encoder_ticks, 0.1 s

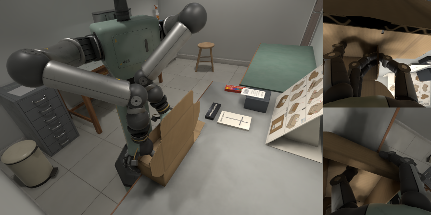R joints 104 31 -121 105 -69 5 -75, 506 -197 808, 0 -9 -100, -56 -83 7, 104, tips 0 -52 145, 23 13 144, 0 69 146, -23 49 147. L joints 111 -12 -125 108 -72 -4 145, 459 22 813, 36 29 -89, -51 86 7, 0, tips 0 10 142, 23 -76 146, 0 -6 145, -23 -5 147. Torso joints 658. Base. Camera 938 -312 1388, -72 38 -58, 51 85 -9
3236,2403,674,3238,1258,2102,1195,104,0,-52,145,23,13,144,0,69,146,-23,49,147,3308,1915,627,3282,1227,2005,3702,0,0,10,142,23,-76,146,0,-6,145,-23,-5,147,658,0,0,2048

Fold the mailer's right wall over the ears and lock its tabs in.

3236,2411,683,3235,1252,2108,1236,94,0,-42,142,23,12,144,0,69,147,-23,47,145,3298,1907,622,3273,1229,2015,3695,0,0,-5,134,23,-72,148,0,8,139,-23,9,140,657,0,0,2048
